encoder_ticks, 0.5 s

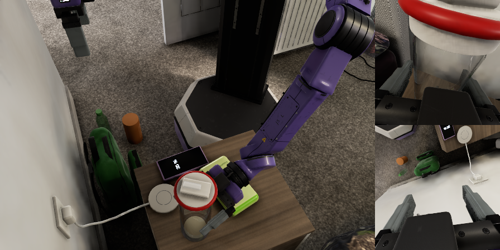R joints 142 23 32 86 117 86 59, 550 -203 454, 0 0 -100, 82 57 0, 94. L joints 79 11 27 58 -63 51 -15, 693 107 130, 84 -48 -26, -50 -87 0, 94. Torso joints 646. Camera 971 233 888, -54 -26 -80, -41 91 -2
3668,2310,2413,3027,3380,3027,2718,94,2946,2175,2359,2708,1329,2627,1873,94,646

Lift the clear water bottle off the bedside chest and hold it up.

3667,2310,2413,3027,3380,3027,2718,94,2953,2186,2355,2732,1326,2642,1859,94,646
